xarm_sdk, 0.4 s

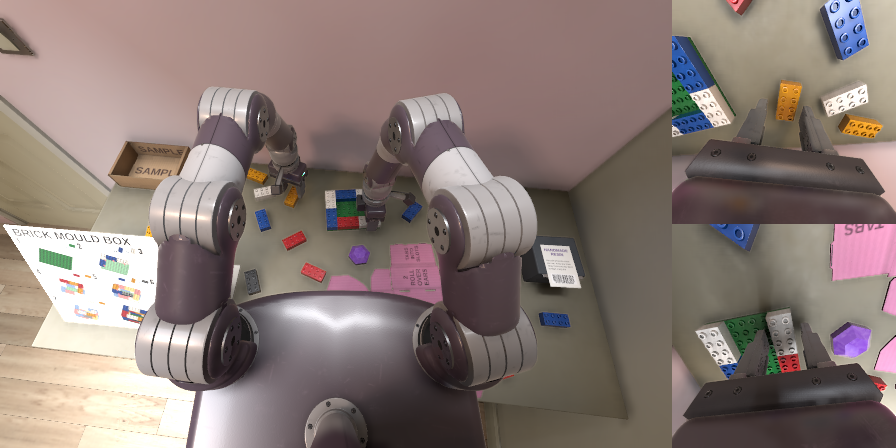R 435 -102 35, 0 0 -100, -100 -5 0, 46. L 524 129 57, 1 -1 -100, 39 92 0, 46. Base. Head 0 63. Camera 8 0 847, 45 0 -89, 0 -100 0
right.set_servo_cartesian([434.7, -101.7, 35.3, 179.8, -0.2, -87.3])
right.set_gripper_position(417)
left.set_servo_cartesian([523.8, 129.1, 57.3, -179.9, 0.5, 157.3])
left.set_gripper_position(417)
base.move(0.0, 0.0, 0.0)
head.move(-0.1, 62.9)

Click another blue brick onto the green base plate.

right.set_servo_cartesian([422.4, -131.7, 92.2, 180.0, -0.1, -98.3])
left.set_servo_cartesian([523.4, 129.1, 57.3, -179.9, 0.5, 157.3])
